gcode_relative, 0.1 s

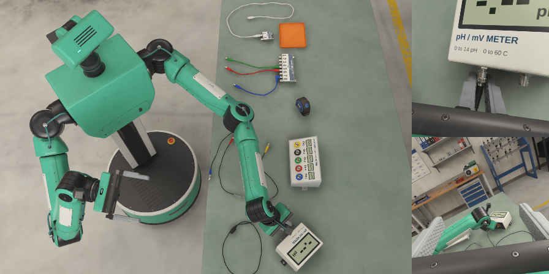R 586 -122 400, 73 68 -7, 64 -72 -27, 110. L 852 248 31, 36 40 -84, 7 -91 -41, 13. Camera 1019 -95 1310, -45 23 -86, 59 80 -10

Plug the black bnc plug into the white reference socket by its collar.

T1 G91 G1 X0.0 Y-0.1 Z0.0
T2 G91 G1 X-0.3 Y0.1 Z0.4 A5.6 B0.5 C0.0 S0.5
